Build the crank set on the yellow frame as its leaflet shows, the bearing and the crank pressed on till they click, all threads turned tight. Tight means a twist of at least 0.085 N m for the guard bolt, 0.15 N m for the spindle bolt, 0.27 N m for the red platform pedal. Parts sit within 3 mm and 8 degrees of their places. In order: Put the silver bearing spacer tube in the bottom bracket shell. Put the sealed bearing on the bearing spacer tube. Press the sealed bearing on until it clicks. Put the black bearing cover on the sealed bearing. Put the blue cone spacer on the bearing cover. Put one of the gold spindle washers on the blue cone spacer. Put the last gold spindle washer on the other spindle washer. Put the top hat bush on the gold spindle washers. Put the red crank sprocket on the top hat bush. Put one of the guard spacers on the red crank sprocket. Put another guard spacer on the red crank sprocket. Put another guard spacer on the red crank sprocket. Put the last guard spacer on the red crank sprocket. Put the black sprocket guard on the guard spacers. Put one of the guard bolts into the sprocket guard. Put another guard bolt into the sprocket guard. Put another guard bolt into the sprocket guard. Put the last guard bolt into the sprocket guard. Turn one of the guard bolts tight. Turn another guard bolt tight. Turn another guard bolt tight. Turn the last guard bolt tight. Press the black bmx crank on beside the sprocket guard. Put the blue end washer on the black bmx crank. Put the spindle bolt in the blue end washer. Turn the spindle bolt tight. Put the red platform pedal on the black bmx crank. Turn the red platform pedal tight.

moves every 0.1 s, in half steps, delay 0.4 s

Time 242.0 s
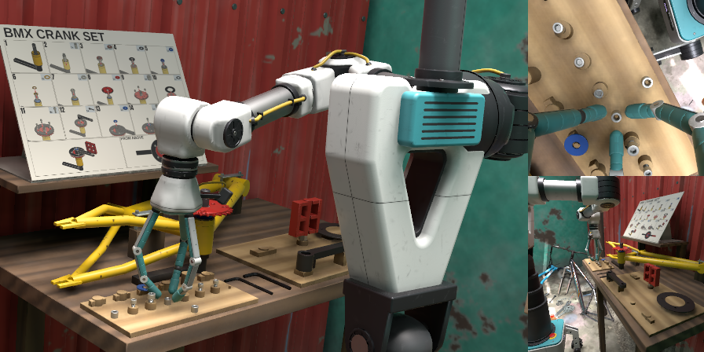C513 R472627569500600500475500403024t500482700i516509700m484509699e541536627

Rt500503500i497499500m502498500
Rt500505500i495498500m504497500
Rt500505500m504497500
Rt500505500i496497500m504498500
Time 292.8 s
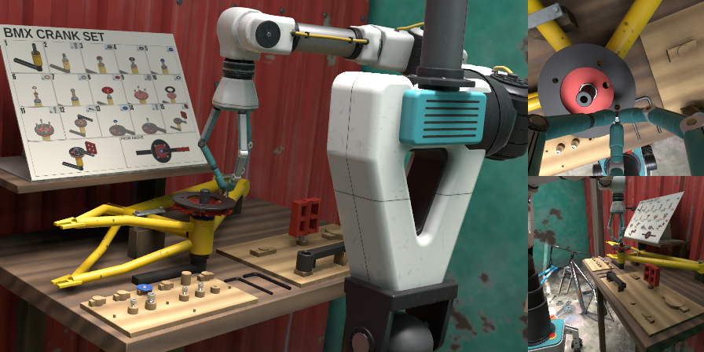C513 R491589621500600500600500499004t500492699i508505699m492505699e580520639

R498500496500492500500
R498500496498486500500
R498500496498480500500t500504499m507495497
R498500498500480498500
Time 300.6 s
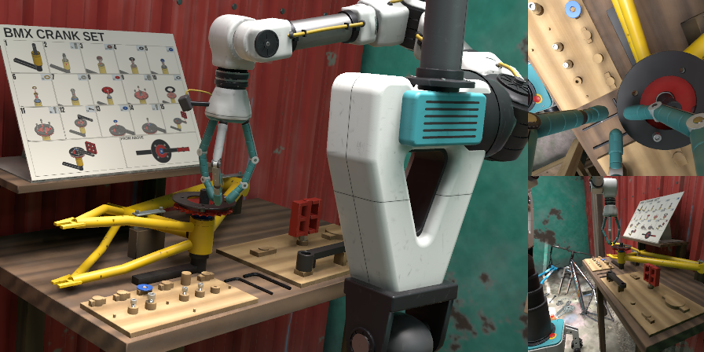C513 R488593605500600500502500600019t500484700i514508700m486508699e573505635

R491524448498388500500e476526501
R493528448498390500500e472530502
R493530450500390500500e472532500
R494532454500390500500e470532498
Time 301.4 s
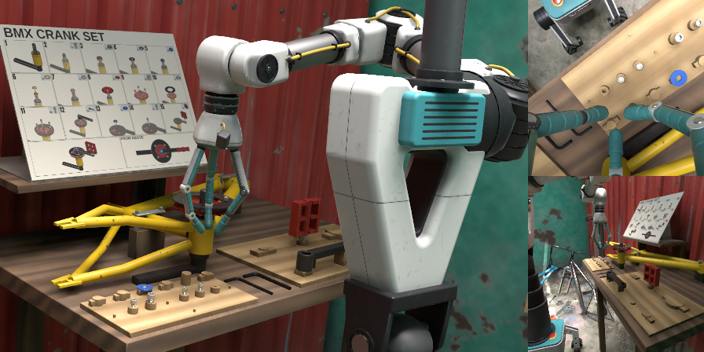C513 R485603587500600500402500519019t500484700i514508700m486508699e562514634

R499534490500464500500
R500522494
R500514496
R500506498
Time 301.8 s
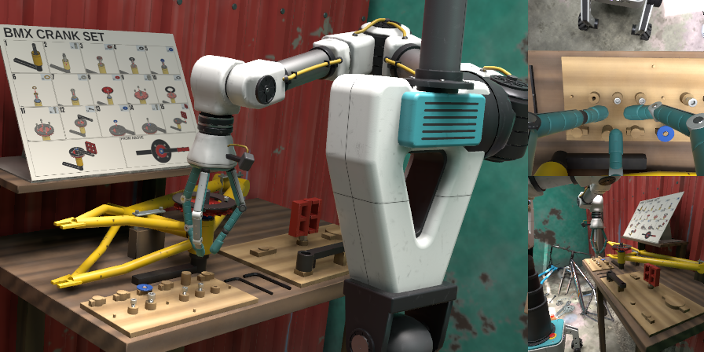C513 R484611582500600500407500463019t500484700i514508700m486508699e557520634

R500502498
hold
hold
R500510498
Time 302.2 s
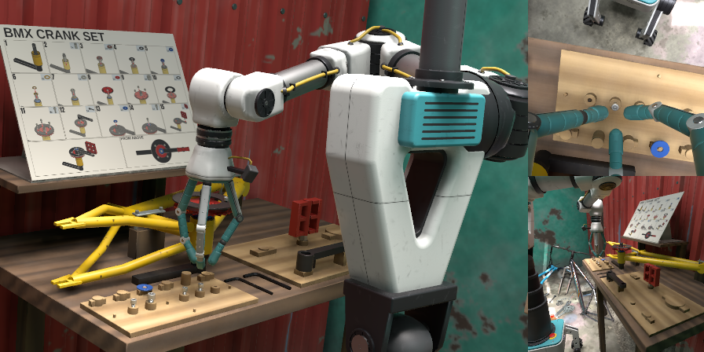C513 R484615582500600500410500457019t500484700i514508700m486508699e557523634

R500522498
R500536498
R500542498
R500536498
R502528498
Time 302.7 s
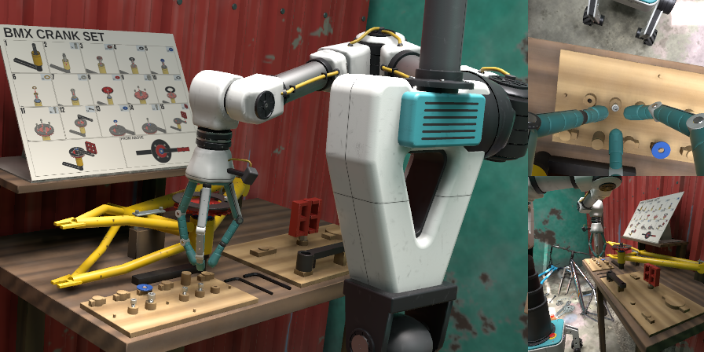C513 R484617582500600500410500457019t500484700i514508700m486508699e556524634

R500516498
R500508498
R500504498
hold
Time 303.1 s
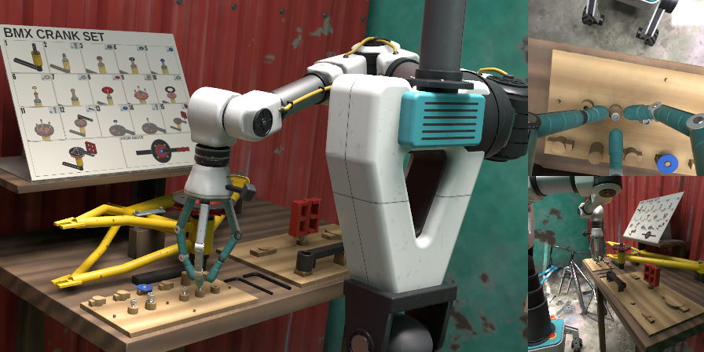C513 R485624582500600500410500457019t500484700i514508700m486508699e556528634

hold
R500498496
hold
Rt500504500i497498500m502499500
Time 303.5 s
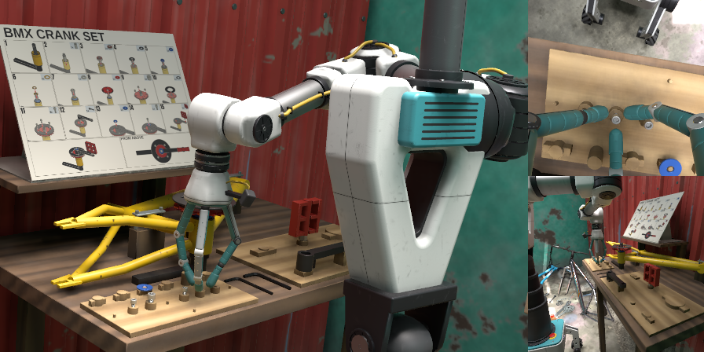C513 R485625582500600500410500457019t500484700i514508700m486508699e556529635

Rt500506500i496497500m504498500
Rt500506500i496497500m504498500
Rt500506500i495497500m504498500
Rt500506500i495497500m504498500
Rt500501500i499500500m504497500
Rt500504498i495497498m505497498
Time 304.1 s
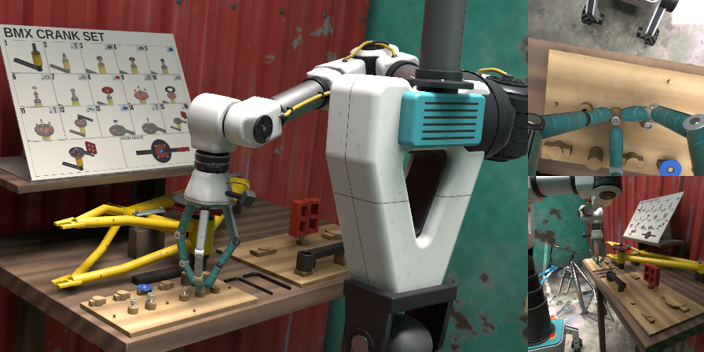C513 R485625582500600500410500457010t500490700i510506700m489506699e556529635

Rt500507497i492495496m507496497
Rt500506497m505497497
Rt500504499i494497498m505498498
Rt500504499i495497498
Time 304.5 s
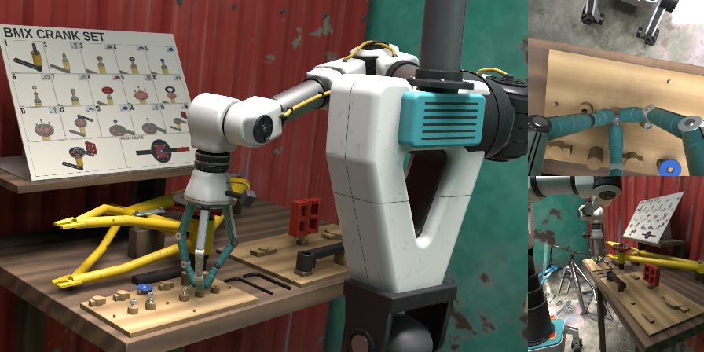C513 R485625582500600500410500457007t500492700i509505700m491505700e556529635

hold
hold
R500496498
R500492498e502490500
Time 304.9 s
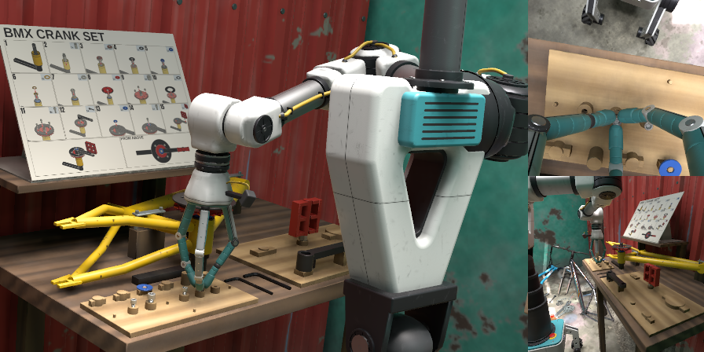C513 R485625582500600500410500457005t500493700i508505700m491505699e556529635

R500484498
R500478498m506497497
R500464498i494496497
R498450498500496500500t500505498
R496428502500472500500m506497498
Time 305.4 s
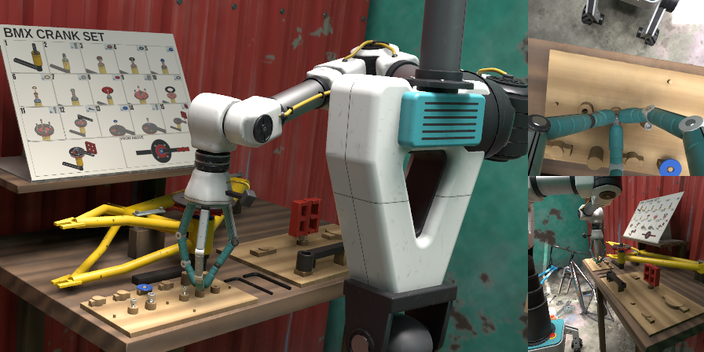C513 R485624582500600500410500457005t500493700i508505700m491506700e556528634

R496412506500444500500
R493404516500414500500i494495498
R489404525500394500500e522454499
R484410539500384498500m507496498
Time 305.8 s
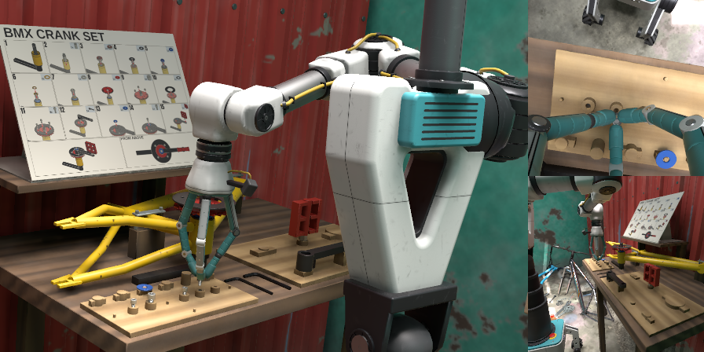C513 R485619582500600500410500457005t500493700i508505699m491505699e557525634

R479418549500380498500
R473432564500380500500
R470446576500380500500e512506505
R469464584502378500500i492496497e510508505
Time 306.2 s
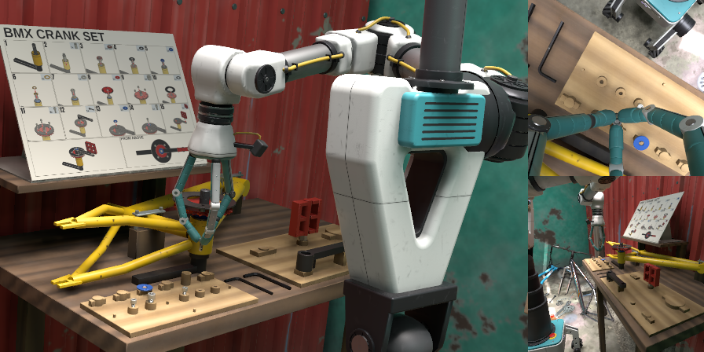C513 R483601586499600500446500416005t500493699i508504699m491506699e561515634

R467478586502378500500e502514504
R465492588502378500500e496526504
R467502586500378500500e494532504
R474508570500380502500e496530504
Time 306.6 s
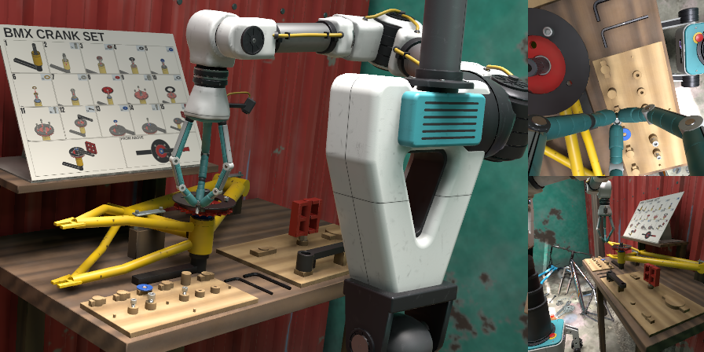C513 R479590596500600499509499400005t500493699i508504700m491505699e562515635

R481508549502382502500e494524502
R489506527502394502500e496520502
R491502517502412502500e500514502
R496502506502444502500
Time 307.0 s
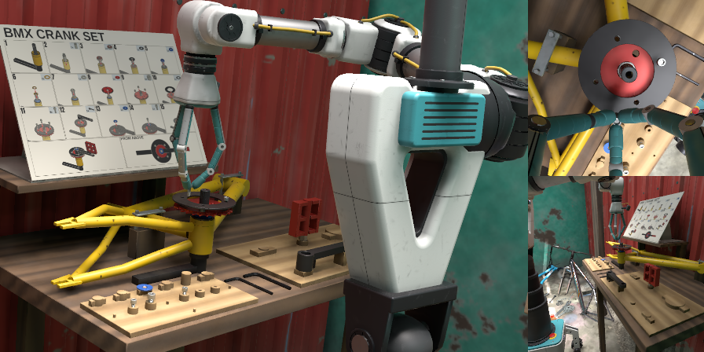C513 R472588615501600499581499442005t500493699i507505699m491505699e561520635

hold
hold
Ri493495497m508497497
R500498498500500500500
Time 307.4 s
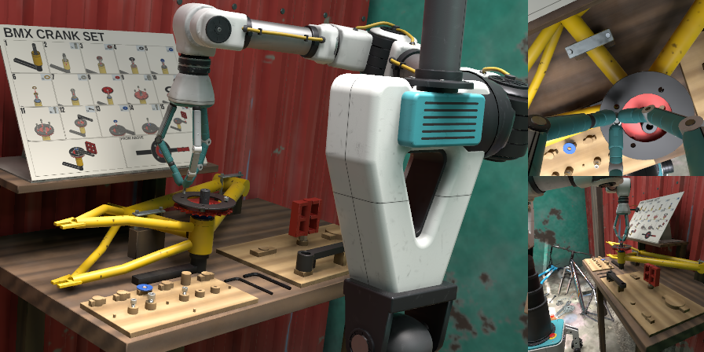C513 R470590620500600499600500500005t500493699i507505699m491505699e561522636

hold
hold
R498498496502492498500
R498500496502486498500
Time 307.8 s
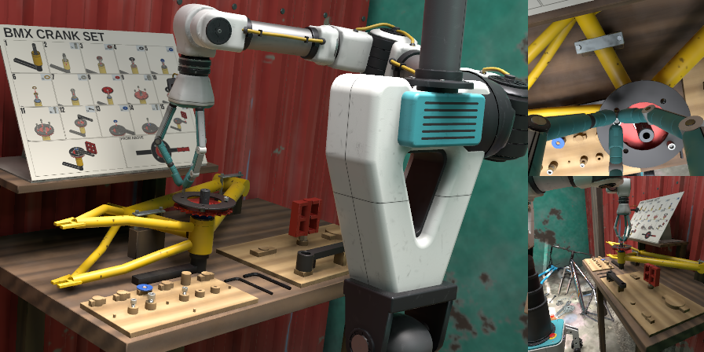C513 R470590621500600500600500507005t500493699i508505699m491505699e561522636

R496500494504482496500
R498500496504480496500
R496500496504480496500
R496502496502482496500
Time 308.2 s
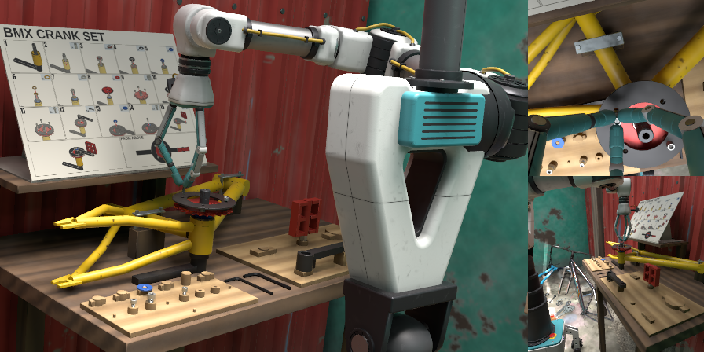C513 R470590621500600500600500509005t500493699i508504699m491506699e560522635

R498504496502488498500
R500508496
R500508496
R500510496
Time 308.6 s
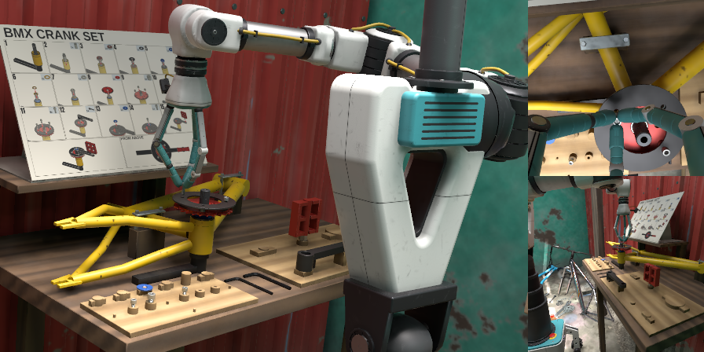C513 R470590621502600502598498520005t500493699i508504699m491506699e559522635

R500512498
R500514498
R500510498
R500506496m506496497
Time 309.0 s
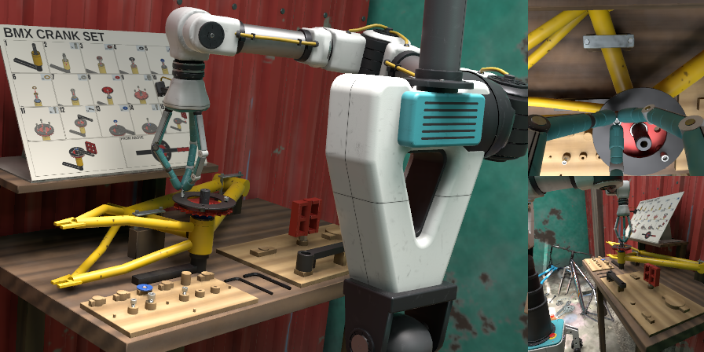C513 R470592621503600503597496525004t500493699i508504699m491506699e558523635

R500502496
hold
hold
hold
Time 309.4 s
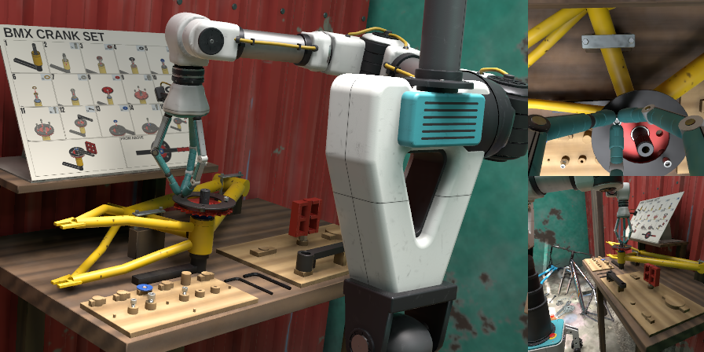C513 R470594621503600503597496525004t500493699i508504699m491506699e558525635

R500498498500542502500e506498502
R502498500500586504500
R502498500500616504500e508492502
R502498500498624504500
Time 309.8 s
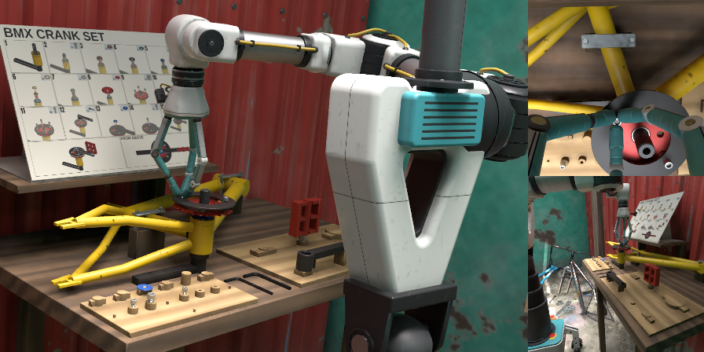C513 R470595621503600503597496525005t500493699i508504699m491506699e558525635

R502498500498624504500i492497497
R502498500498624504500e512492503
R502498498500624502500
R500496498500626500500
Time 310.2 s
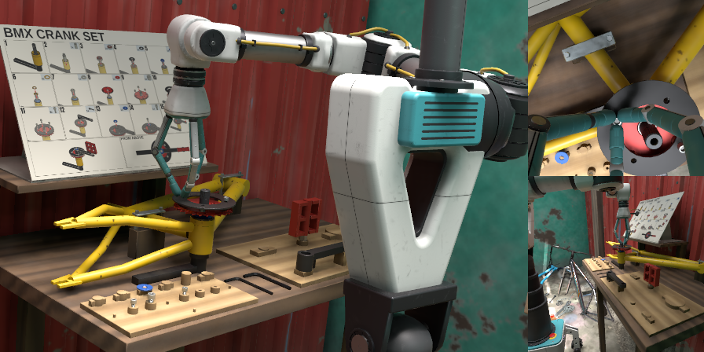C513 R470595621502600502597499474005t500493699i508504699m491506699e559524635

R500498496500626500500
R500498496500626500500e504492500
R502498496500624500500
R502496496500624500500m506495498e502482498
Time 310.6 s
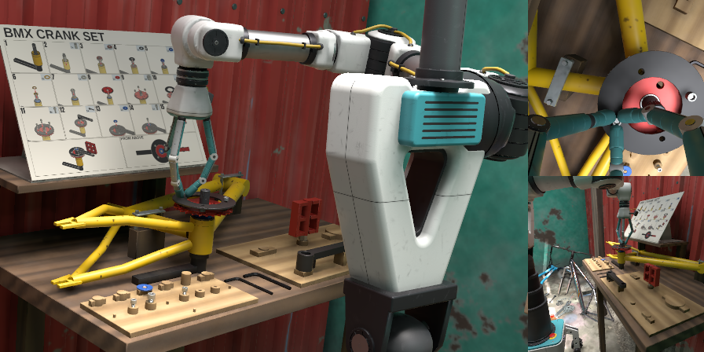C513 R470595621500600500550500414005t500493699i507504699m491506699e561522636

R500498496500624500500
R500498496500626500500
R500498496500626498500e500490498
R500496496500624498500
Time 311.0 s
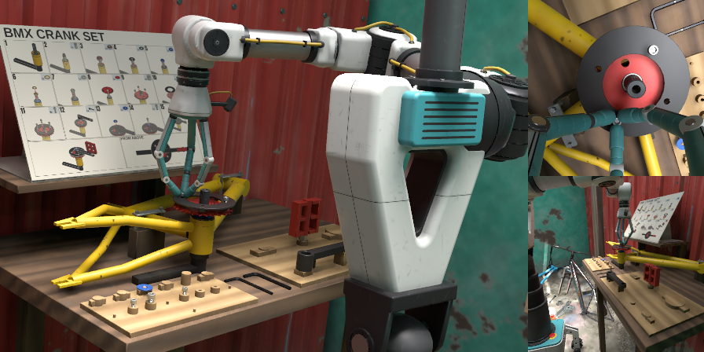C513 R470595621500600500474500403005t500493699i508504699m491506699e561520635

R500496496502624500500
R500498494502624500500e504484498
R500498494500626500500
R500498494500626500500
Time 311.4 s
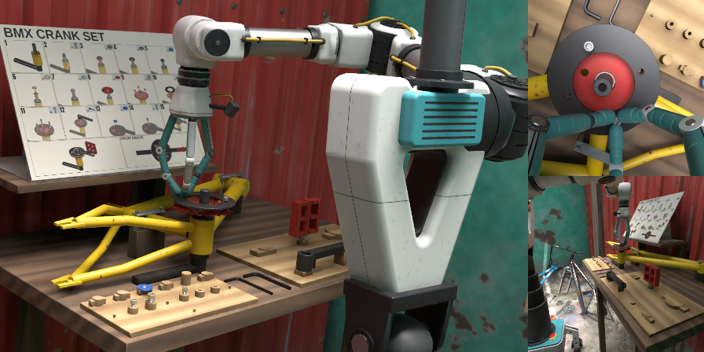C513 R471595621500600500419500442005t500493699i508504699m491505699e561518635

R498498496500626500500e498482496
R498496496500624500500
R498496496500624500500
R498496496500624500500e496482494
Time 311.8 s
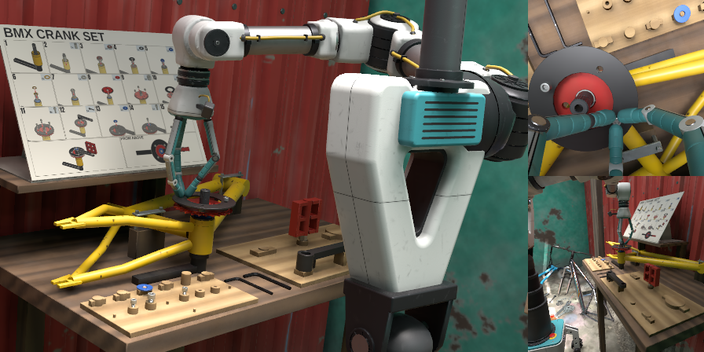C513 R471595621500600500403500525005t500493699i507504699m491505699e561515634

R498498498500626500500
R498498498502626500500
R498498498502626500500e500482494
R498498498500624500500
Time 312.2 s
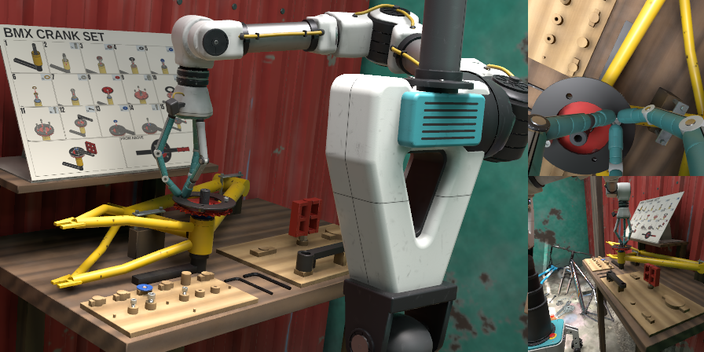C513 R470595620500600500449500586005t500493699i507504699m491505699e560511633

R498496498500624500500e498478492
R500498498500618500500
R500496498500582500500
hold
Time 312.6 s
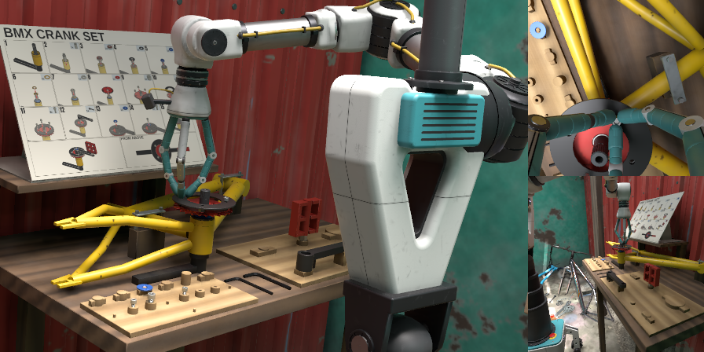C513 R470595620500600500516500599005t500493699i507504699m491505699e560508632

hold
R500498496502502500500
hold
hold
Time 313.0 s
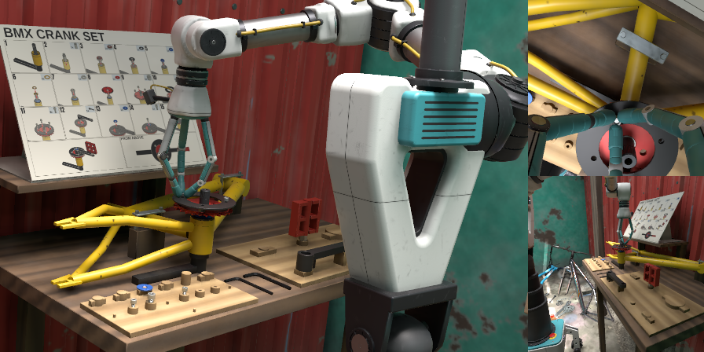C513 R470595621500600499578500563005t500493699i507505699m491505699e560505631

hold
Rt500504499i495497498m505497498
Rt500501499i498499499m502499499
Rt500499500i501500500m499500500
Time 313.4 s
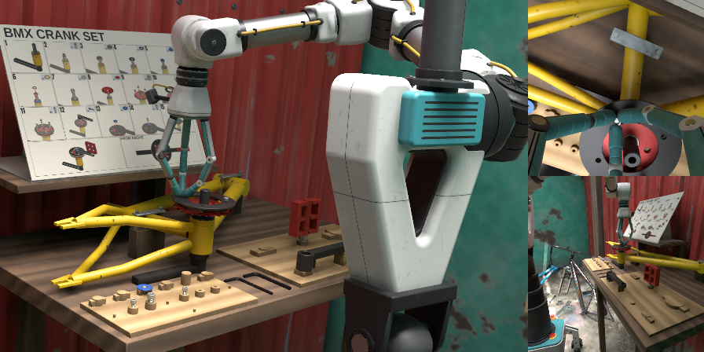C513 R470595621500600500579500561005t500493699i507504699m491505699e559504631

Rt500499500i501501500m499501500
Rt500498500i501501500m498501500
Rt500498500i502501500m498501500
Rt500493500i505503500m495503500
Rm497502500
Rm499501500
hold
R500496498
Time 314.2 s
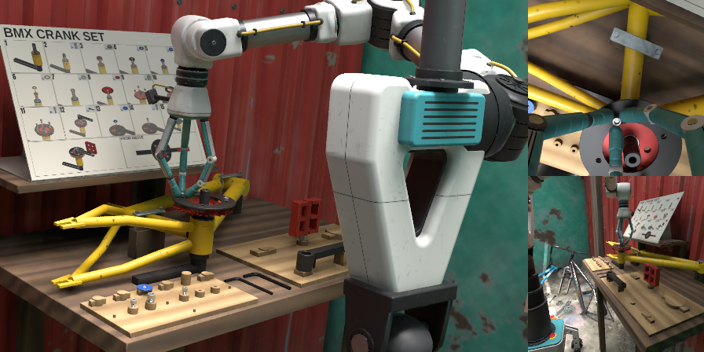C513 R470595621500600500579500561011t500489699i510506699m488507699e559504631

R500490498
R500484496
R501478488
R503476478500496500500
R506482462500476500500
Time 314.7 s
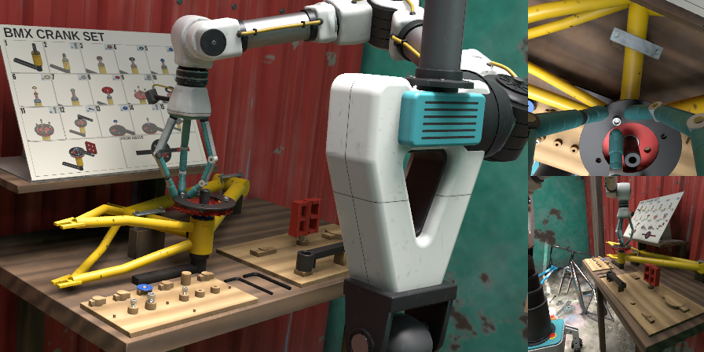C513 R470595621500600500579500561020t500484699i514508699m486508699e560504631

R509492447500450500500e498496498
R511502439500422498500e500506502
R511506435500402500500e496510502
R511510435500392500500
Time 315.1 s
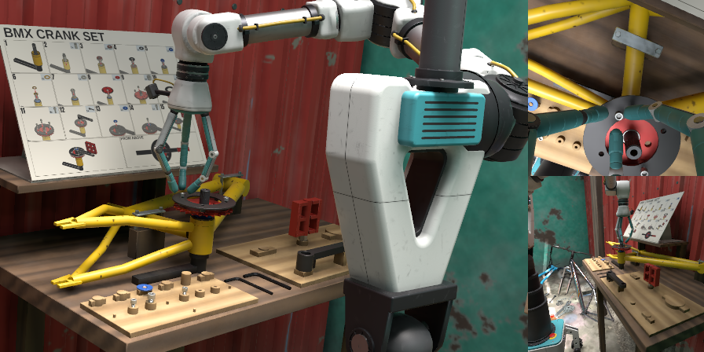C513 R470591619500600500578500563019t500484699i514508699m486508699e560503630

R511512437500390500500
R511514439500390498500
R511516439498390498500
R511518439498390500500e486524503
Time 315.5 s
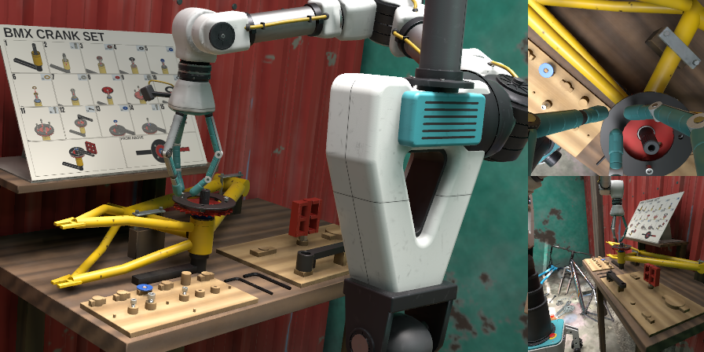C513 R472592608500600500538500592020t500484699i514508699m486508699e559503630

R513522439498390500500e490520503
R511522441500390500500
R509526441500390500500
R509528443500390500500
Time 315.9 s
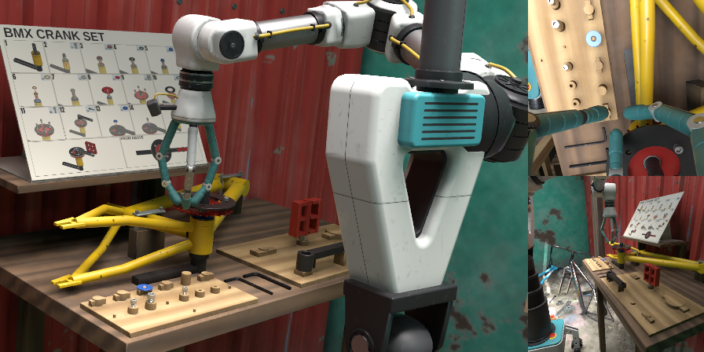C513 R474594599500600500479500598020t500484699i514508699m486508699e558507631

R509532443500390500500
R509534447500390500500e482528499
R509538451500392498500
R506544462500404500500
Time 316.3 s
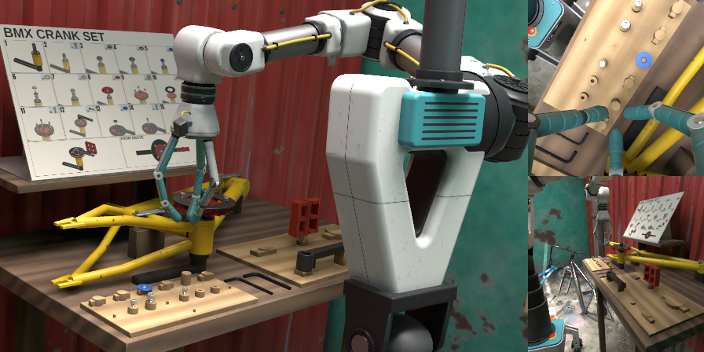C513 R476599588500600500421500561020t500484699i514508699m486508699e555511631

R506550470500420500500
R503542482500450500500
R501532490
R500520494
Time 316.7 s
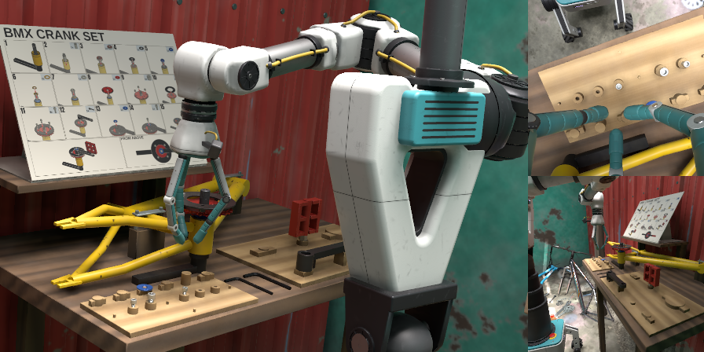C513 R477605579500600500400500497020t500484699i514508699m486508699e551516631

R500512498
R500504498
hold
hold
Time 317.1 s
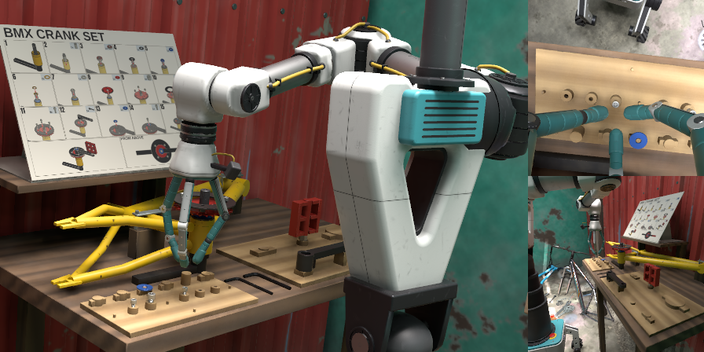C513 R478613576500600500408500461019t500484699i514508699m486508699e548522631

hold
R500510498
R502522498
R502536498
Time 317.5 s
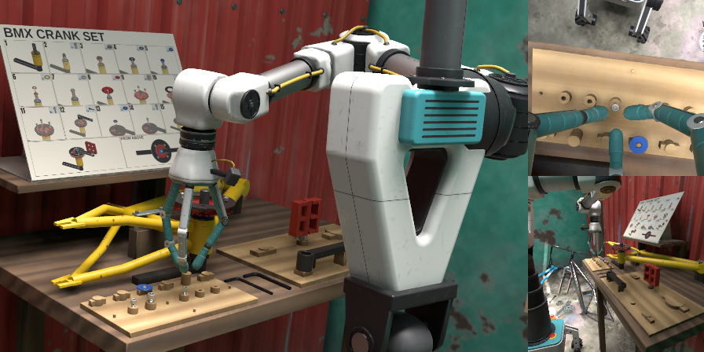C513 R478615575500600500408500461019t500484699i514508699m486508699e548523631

R502542498
R500538498e498520502
R500526498e500512502
R500516498e504508504
R500508498e502506502
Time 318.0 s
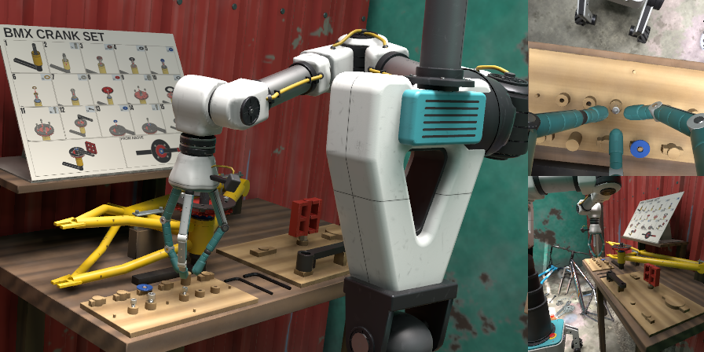C513 R478618576500600500408500461019t500484699i514508699m486508699e548526631

R500504496
hold
hold
R500498498
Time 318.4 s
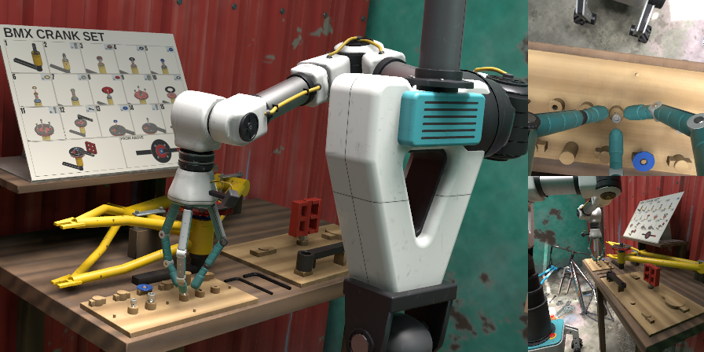C513 R478624576500600500408500461019t500484699i514508699m486508699e547529631

hold
R500498498498500500500t500503500i498498500m502499500
Rt500505500i496497500m504498500
Rt500505500m504498500
Rt500505500i496498500m504498500
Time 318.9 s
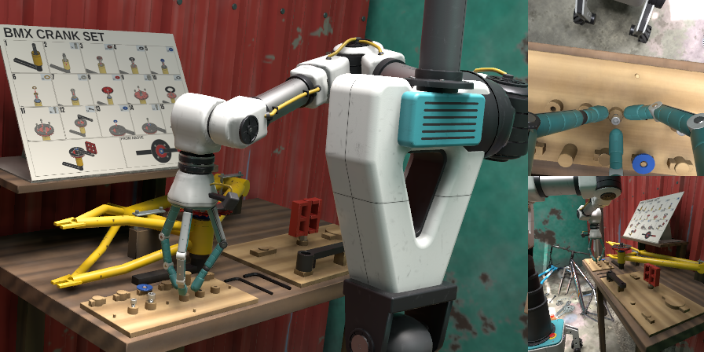C513 R478625576500600500408500461019t500484699i514508699m486508699e547529631

Rt500505500i496498500m504498500
Rt500505500i496498500m504498500
Rt500501499i498499499m501499499
Rt500505498i493496497m507496497
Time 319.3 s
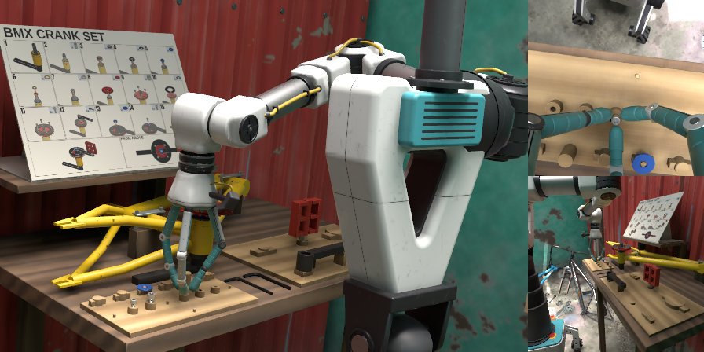C513 R478625576500600499408500461010t500489699i510506699m490506699e548529631

Rm507495497
Rt500505498m507496497
hold
hold
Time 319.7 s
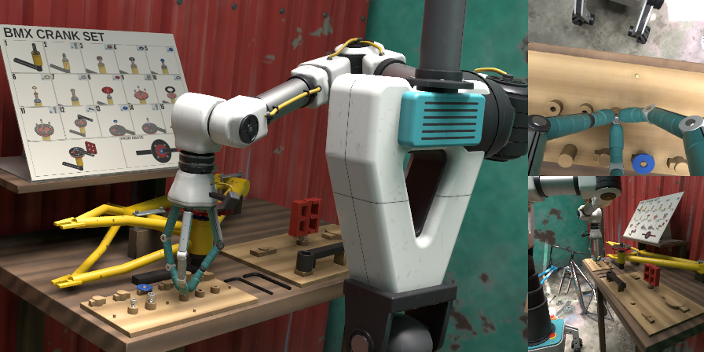C513 R478625576500600499408500461006t500492699i508505700m491505699e548529631

R500496498m506497498
R500494498
R500488498
R500484498
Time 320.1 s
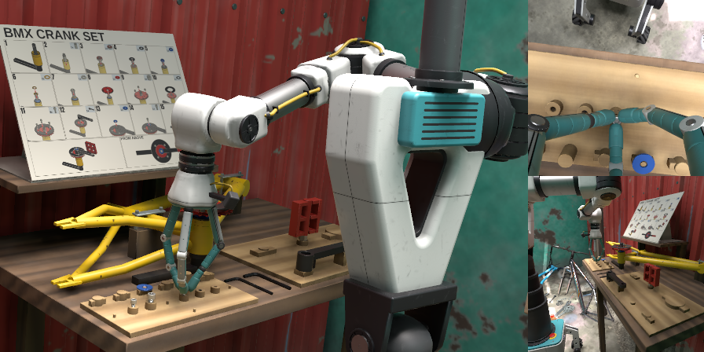C513 R478625576500600499408500461005t500492699i508505699m492505699e548529631

R500474498
R500462498502496500500
R500446502502474500500
R500432506500448500500
